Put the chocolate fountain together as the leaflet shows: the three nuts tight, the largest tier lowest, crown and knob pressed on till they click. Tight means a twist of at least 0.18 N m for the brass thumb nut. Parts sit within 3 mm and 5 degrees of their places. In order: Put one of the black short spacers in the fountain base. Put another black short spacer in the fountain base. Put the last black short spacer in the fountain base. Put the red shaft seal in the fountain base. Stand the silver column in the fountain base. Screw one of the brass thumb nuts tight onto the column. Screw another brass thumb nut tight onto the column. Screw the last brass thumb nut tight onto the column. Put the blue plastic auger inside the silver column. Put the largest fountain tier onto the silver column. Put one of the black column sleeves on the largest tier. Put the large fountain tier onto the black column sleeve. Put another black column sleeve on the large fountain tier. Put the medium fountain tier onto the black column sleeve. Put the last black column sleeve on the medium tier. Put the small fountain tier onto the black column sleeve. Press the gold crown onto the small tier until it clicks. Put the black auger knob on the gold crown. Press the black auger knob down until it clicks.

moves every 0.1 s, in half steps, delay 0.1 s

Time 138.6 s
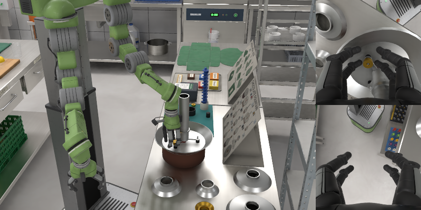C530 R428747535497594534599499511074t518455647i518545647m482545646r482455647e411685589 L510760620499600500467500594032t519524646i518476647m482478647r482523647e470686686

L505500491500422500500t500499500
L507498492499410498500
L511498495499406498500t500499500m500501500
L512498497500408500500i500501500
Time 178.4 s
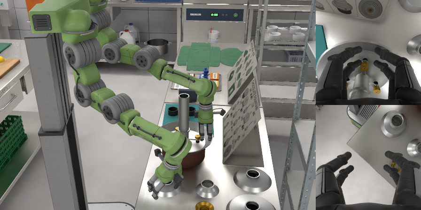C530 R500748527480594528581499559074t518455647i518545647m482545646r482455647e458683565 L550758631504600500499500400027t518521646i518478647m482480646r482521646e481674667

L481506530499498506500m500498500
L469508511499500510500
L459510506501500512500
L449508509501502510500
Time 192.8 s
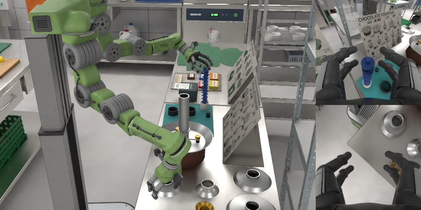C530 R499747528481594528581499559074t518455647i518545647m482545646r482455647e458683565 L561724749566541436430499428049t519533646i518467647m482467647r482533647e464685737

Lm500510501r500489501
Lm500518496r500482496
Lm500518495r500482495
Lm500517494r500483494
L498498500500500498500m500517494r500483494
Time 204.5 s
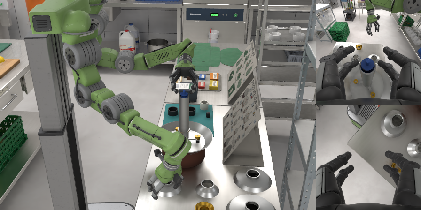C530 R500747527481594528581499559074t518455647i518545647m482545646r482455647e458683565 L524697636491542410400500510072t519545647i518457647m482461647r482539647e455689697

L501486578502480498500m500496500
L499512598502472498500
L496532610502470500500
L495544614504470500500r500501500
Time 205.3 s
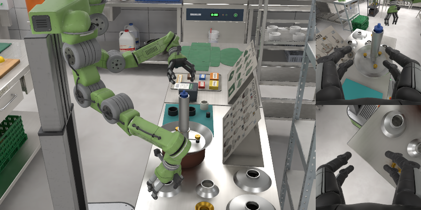C530 R499747527481594528581499559074t518455647i518545647m482545646r482455647e458683565 L525707679526545415404500471075t519545647i518455647m482455647r482545647e438694705

L492556612504472500500
L492556612504472502500
L492558612504472502500
L492556610504472502500
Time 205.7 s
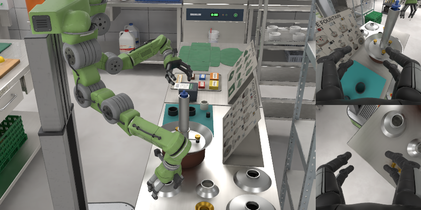C530 R499747527481594528581499559074t518455647i518545647m482545646r482455647e458683565 L525719703542547423412500452075t519546647i518455647m482455647r482545647e435698708

L493552600504474502500
L494546588504478500500
L494534564502484500500
L496522542502488502500
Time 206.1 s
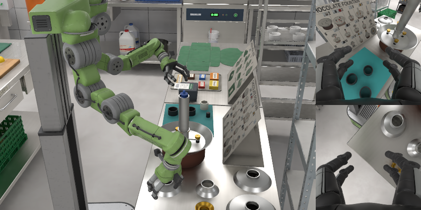C530 R500747528481594528581499559074t518455647i518545647m482545646r482455647e458683565 L524729723554549432422500438075t519546647i518455647m482455647r482545647e435700712

L496512522
hold
hold
L500498500
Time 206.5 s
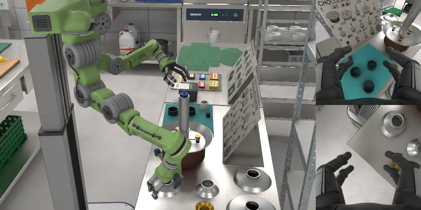C530 R499747527481594528581499559074t518455647i518545647m482545646r482455647e458683565 L524732727556550434424500435075t519546647i518455647m482455647r482545647e435700713

B500499500
B499492501
B497481501
B496473502
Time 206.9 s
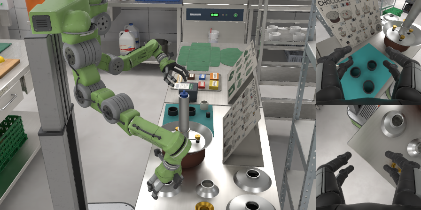C530 R500747526480594527580500559074t518455647i518545647m482545646r482455647e457683561 L524732726556550434424499435075t519546647i518455647m482455647r482545647e435700709

B496476502
B498487501
hold
hold
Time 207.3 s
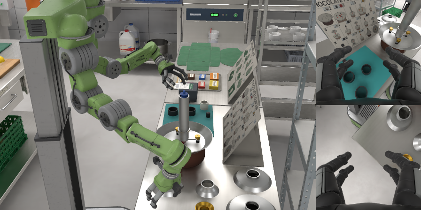C530 R498749515481594529580498560074t518455647i518545647m482545646r482455647e457683555 L522731715557551435425501434075t519546647i518455647m482455647r482545647e434700702

hold
hold
hold
hold
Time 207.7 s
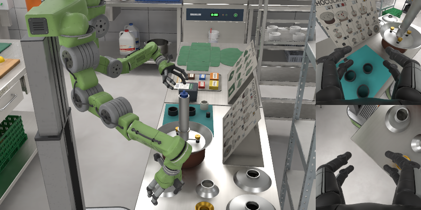C530 R499747520480594527580500560074t518455647i518545647m482545646r482455647e457683555 L522732720557550434425499434075t519546647i518455647m482455647r482545647e434700703

hold
hold
hold
hold
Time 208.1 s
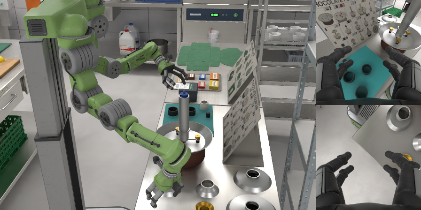C530 R499748517480594528580499560074t518455647i518545647m482545646r482455647e457683555 L522731717557550435425500434075t519546647i518455647m482455647r482545647e434700703

R497504506e500508500 L497508506e500508500
R496522500e500522500 L498522500e500522500
R496538498e500538498 L496536498e500536500
R498548498e502546500 L498546498e500544500
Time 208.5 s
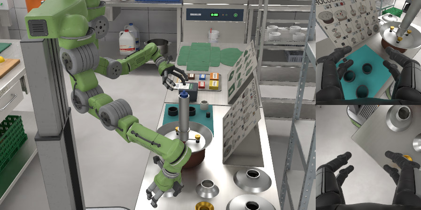C530 R499751518480594528580499560074t518455647i518545647m482545646r482455647e457687555 L522735718557550434425500434075t519546647i518455647m482455647r482545647e434705703

R500552500e502550500 L498552500e502548500
R500548502e502548500 L498550502e500548500
R498542502e500546500 L498544502e500546500
R496540502e500544500 L498542502e500544500
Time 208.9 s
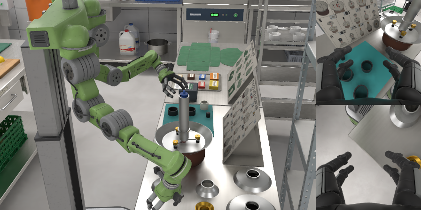C530 R499762518480594528580499560074t518455647i518545647m482545646r482455647e457698555 L522746718557550435425500434075t519546647i518455647m482455647r482545647e434715703

R498534500e500538500 L498534502e502540500
R498520500e502526500 L498520500e502530500
L498506500
hold
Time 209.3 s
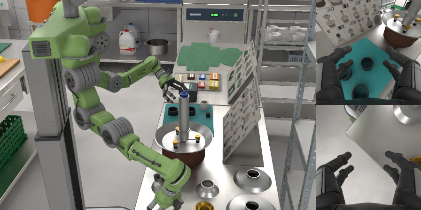C530 R499768518480594528580499560074t518455647i518545647m482545646r482455647e457704555 L522753718557550435425500434075t519546647i518455647m482455647r482545647e434722703

hold
hold
hold
R510498505502488502500
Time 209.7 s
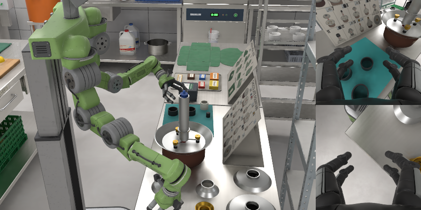C530 R499768518480594528580499560074t518455647i518545647m482545646r482455647e457704555 L522753718557550435425500434075t519546647i518455647m482455647r482545647e434721703

R523498508502472504500
R541496512503450506500e551480495
R555494518505432509500e568486501 Le500502500
R566492521505420511500
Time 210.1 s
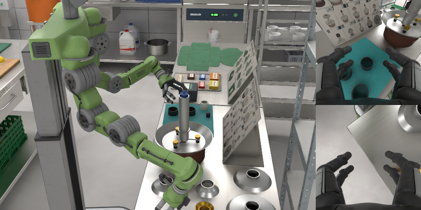C530 R507768520467592521555500584074t518455647i518545647m482545646r482455647e468700554 L522753718557550435425500434075t519546647i518455647m482455647r482545647e434722703

R574492525503412510500
R576490528501410512500
R574492527499410514500
R574492527497408512500
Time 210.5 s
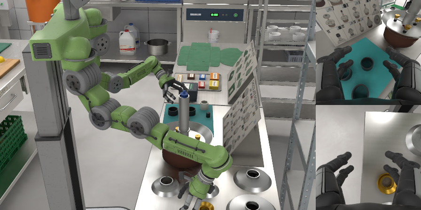C530 R523766524451587495490500600075t518455647i518546647m482545646r482455647e486692560 L522753718557550435425500434075t519546647i518455647m482455647r482545647e434722702

R576494528495408512500
R576494528491410511500
R580494526489408511500
R584498524485408511500
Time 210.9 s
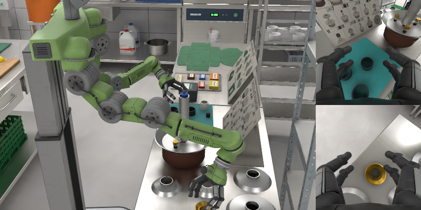C530 R541765529459581458428500570075t518455647i518546647m482545646r482455647e495691572 L522753718557550435425500434075t519546647i518455647m482455647r482545647e434722702

R586500525481410508500
R588502525479410506500
R590502523476410502500
R588504521474408497500
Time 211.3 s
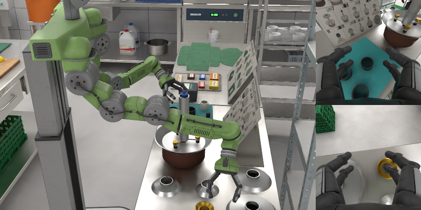C530 R562765533493570429400500509075t518455647i518546647m482545646r482455647e492698584 L522753718557550435425500434075t519546647i518455647m482455647r482545647e434722702

R587506519475408493500
R579508514477410490500
R571510511479414488500
R556516508481428486500
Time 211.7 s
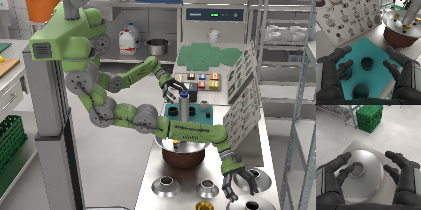C530 R581766537544557431416499446075t518455647i518546647m482545646r482455647e479710586 L522753718557550434425500434075t519546647i518455647m482455647r482545647e434722703

R540520504487442485500
R522526502493464489500
R506528499497482494500
R500518498
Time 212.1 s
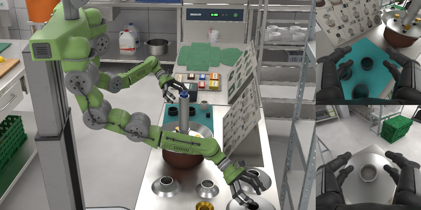C530 R589771539566549443435499424075t518455647i518546647m482545646r482455647e474716583 L522753718557550435425500434075t519546647i518455647m482455647r482545647e434722703

hold
hold
hold
hold
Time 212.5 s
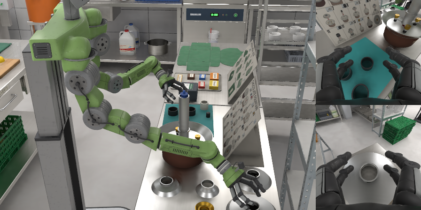C530 R588772539567549443436499424075t518455647i518546647m482545646r482455647e474717583 L522753718557550435425500434075t519546647i518455647m482455647r482545647e434722703

hold
R498498498
R498498496
hold
hold
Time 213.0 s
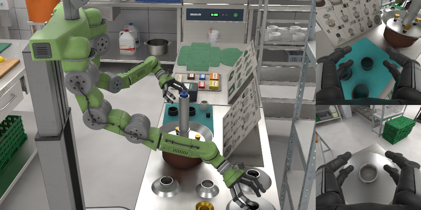C530 R588772538567549443435500424075t518455647i518546647m482545646r482455647e474717583 L522753718557550435425500434075t519546647i518455647m482455647r482545647e434722703

hold
R496512502
R496528502
R498534504
R498528502
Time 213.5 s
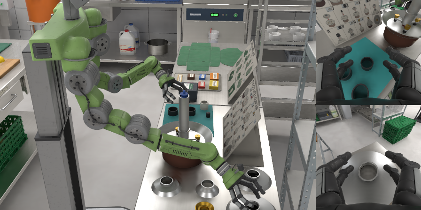C530 R588776538567549443435499424075t518455647i518546647m482545646r482455647e475719583 L522753718557550435425500434075t519546647i518455647m482455647r482545647e434722703

R498516502
R498504500
hold
hold
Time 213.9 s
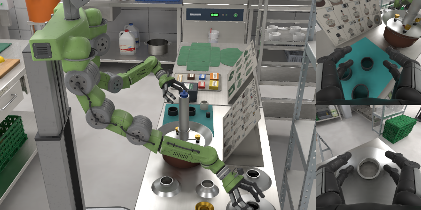C530 R588779539567548443435500424075t518455647i518546647m482545646r482455647e476719583 L522753718557550435425500434075t519546647i518455647m482455647r482545647e434722703

Rt500505500i500495500m500494500r500505500
Rt500511500i500489500m500488500r500511500
Rt500512500i500488500m500488500r500512500
Rt500511500i500488500m500489500r500512500
Rt500504499i500494499m500494499r500506499
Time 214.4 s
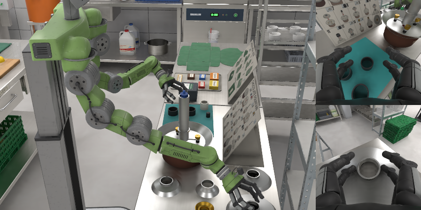C530 R588779539567548443436500424053t518466647i518535647m482536647r482463647e476719583 L522753718557550435425500434075t519546647i518455647m482455647r482545647e434722703

Rt500512496i500482495m500479495r500520495
Rt500521492i500468488m500464487r500535488
Rt500523491i500466485m500459483r500540484
Rt500491504i500512505m500496501r500505501
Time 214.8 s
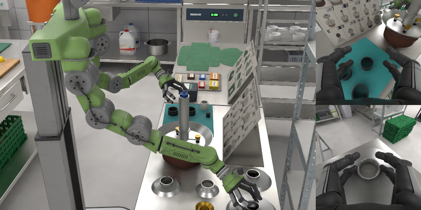C530 R588779538567548443435500424010t518484641i518510640m482533646r482466646e476719583 L522753718557550435425500434075t519546647i518455647m482455647r482545647e434722703

Rt500483507i500525510m500495501r500506501
Rm500494501
Rm500492500r500508500
Rm500490499r500509499
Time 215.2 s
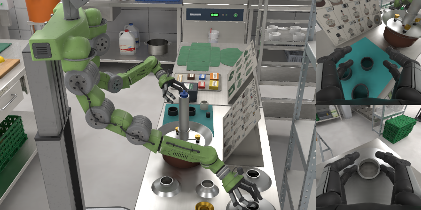C530 R588779539567548443435500424039t518472646i518527647m482535647r482466647e476719583 L522753718557550434425500434075t519546647i518455647m482455647r482545647e434722703

Rr500510499
Rm500488498r500511498
Rm500487498r500512498
Rm500486498
R498500498m500485498r500513498
Rm500484497r500514497
Rm500484497r500515497
Rm500483497r500516497
Rm500482496r500517496
Rm500481496
R498492500m500480495r500518496 L495504508500502500500
